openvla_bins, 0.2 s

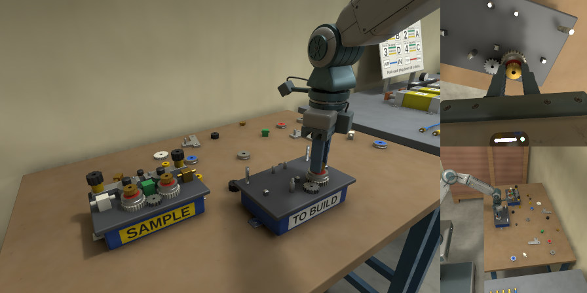R 203 34 511, 5 91 42, 63 -35 70, 24. Base. Camera 359, -5 -91 -42

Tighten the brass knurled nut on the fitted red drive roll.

128 128 128 129 138 132 78 128 128 128
